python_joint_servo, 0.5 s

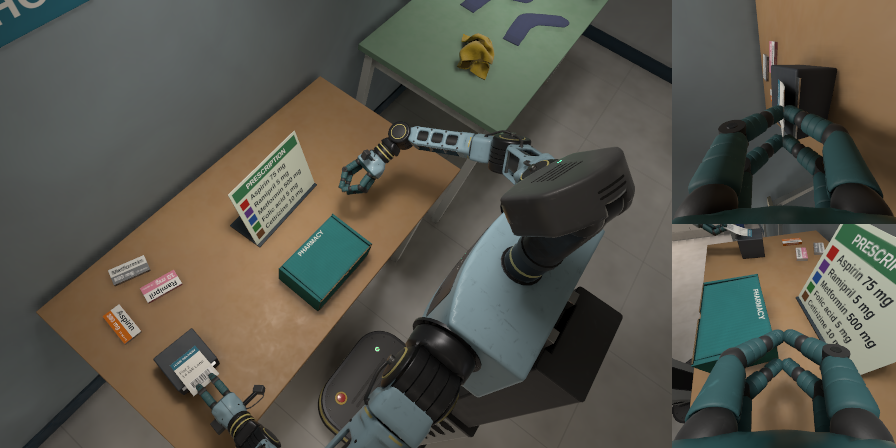R joints 26 48 -46 69 120 -56 -6, 498 -224 971, 22 79 -57, 96 -27 0, 0, tips 18 -6 131, 19 6 131, -19 4 131, -19 -9 131. L joints 6 69 -71 82 87 40 -14, 421 422 911, 91 -11 -41, -41 5 -91, 0, tips 19 5 130, 19 -6 131, -19 -7 130, -19 5 130. Torso joints 911. Base. Camera 165 454 2105, 22 -43 -88, -78 -62 11
right.servo_j([0.453, 0.845, -0.811, 1.200, 2.098, -0.971, -0.097])
right.gripper.move(0.000)
right.move_thumb(0.018, -0.006, 0.131)
right.move_index(0.019, 0.006, 0.131)
right.move_middle(-0.019, 0.004, 0.131)
right.move_ring(-0.019, -0.009, 0.131)
left.servo_j([0.103, 1.201, -1.233, 1.430, 1.526, 0.699, -0.243])
left.gripper.move(0.000)
left.move_thumb(0.019, 0.005, 0.130)
left.move_index(0.019, -0.006, 0.131)
left.move_middle(-0.019, -0.007, 0.130)
left.move_ring(-0.019, 0.005, 0.130)
torso.move(0.911)
base.move(0.000, 0.000, 0.000)

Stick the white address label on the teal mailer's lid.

right.servo_j([0.455, 0.843, -0.812, 1.197, 2.097, -0.971, -0.097])
right.move_thumb(0.018, -0.004, 0.130)
right.move_index(0.019, 0.002, 0.129)
right.move_middle(-0.019, 0.000, 0.129)
right.move_ring(-0.019, -0.004, 0.129)
left.servo_j([0.025, 1.310, -1.177, 1.865, 1.930, 0.792, -0.698])
left.move_thumb(0.019, -0.002, 0.126)
left.move_index(0.019, 0.010, 0.123)
left.move_middle(-0.019, 0.007, 0.123)
left.move_ring(-0.019, -0.010, 0.123)
